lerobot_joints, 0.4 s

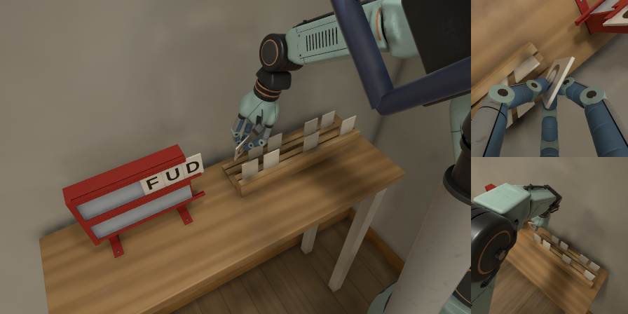R joints -27 15 100 18 50 -22, 421 300 183, 2 35 -94, 78 58 24, 0, tips 0 -10 147, 6 4 146, -6 4 145. Torso joints 283. Base. Camera -154 444 765, 67 -14 -73, -25 -97 -5
{"j1.pos": -27.4, "j2.pos": 14.7, "j3.pos": 99.6, "j4.pos": 18.3, "j5.pos": 49.9, "j6.pos": -22.5, "grip.pos": 0, "thumb_x.pos": 0.0, "thumb_y.pos": -10.0, "thumb_z.pos": 146.7, "index_x.pos": 5.7, "index_y.pos": 3.7, "index_z.pos": 146.0, "middle_x.pos": -6.2, "middle_y.pos": 3.9, "middle_z.pos": 145.0, "t1.pos": 282.6, "forward.pos": 0.0, "left.pos": 0.0, "turn_left.pos": 0.0}

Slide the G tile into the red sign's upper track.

{"j1.pos": -30.6, "j2.pos": 21.1, "j3.pos": 91.5, "j4.pos": 25.7, "j5.pos": 56.9, "j6.pos": 0.5, "grip.pos": 2, "thumb_x.pos": 0.0, "thumb_y.pos": 5.8, "thumb_z.pos": 138.2, "index_x.pos": -5.3, "index_y.pos": -10.4, "index_z.pos": 136.1, "middle_x.pos": 3.8, "middle_y.pos": -9.2, "middle_z.pos": 136.0, "t1.pos": 282.6, "forward.pos": 0.0, "left.pos": 0.1, "turn_left.pos": 0.0}
